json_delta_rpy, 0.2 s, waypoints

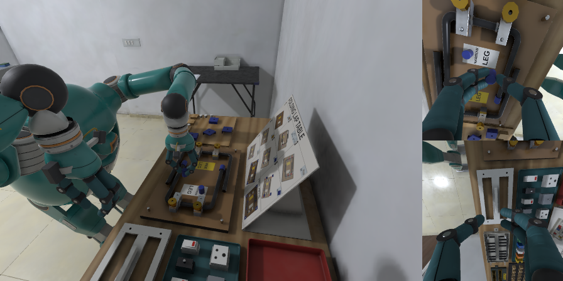R 400 -346 235, 0 0 -100, 100 0 0, 27, tips 0 -23 145, 12 22 147, -12 22 146. L 482 -66 94, -1 1 -100, -99 -15 1, 11, tips 0 14 145, 12 -14 146, -12 -15 146. Base. Camera 694 -573 563, -18 82 -55, 98 19 -4

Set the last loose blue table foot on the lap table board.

{"right": {"position": {"x": -0.1, "y": 0.1, "z": 0.1}, "rotation": {"roll": 0.1, "pitch": 0.0, "yaw": 0.0}, "thumb": {"thumb_x": 0.0, "thumb_y": -0.7, "thumb_z": -0.1}, "index": {"index_x": 0.0, "index_y": -0.1, "index_z": 0.0}, "middle": {"middle_x": 0.0, "middle_y": 0.1, "middle_z": -0.1}}, "left": {"position": {"x": 6.5, "y": -17.5, "z": -25.0}, "rotation": {"roll": 0.0, "pitch": 0.0, "yaw": -8.5}, "grip": 0.00, "thumb": {"thumb_x": 0.0, "thumb_y": -9.1, "thumb_z": -4.1}, "index": {"index_x": 0.0, "index_y": 7.4, "index_z": -2.7}, "middle": {"middle_x": 0.0, "middle_y": 6.6, "middle_z": -2.5}}, "base": {"forward": 0.2, "left": 0.1, "turn_left": 0.0}}
